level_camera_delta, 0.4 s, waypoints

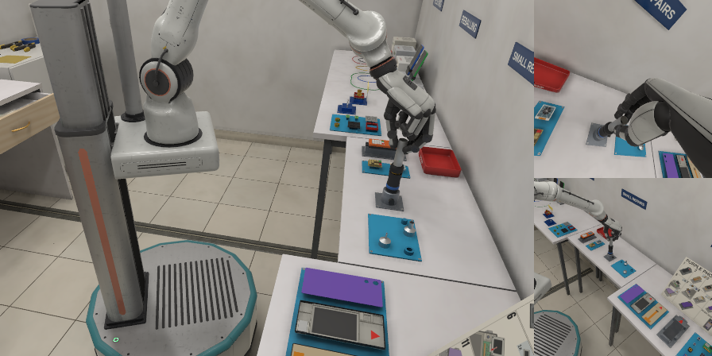R 364 434 902, -1 100 3, 87 2 -49, 12, tips 20 49 177, 34 82 178, 9 83 178, -14 61 79, -31 60 72. Camera 621, 1 52 85, 100 -3 0

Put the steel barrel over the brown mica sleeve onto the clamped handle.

R500500501499545502488t504522493i497487495m500491496r500500500l501500500
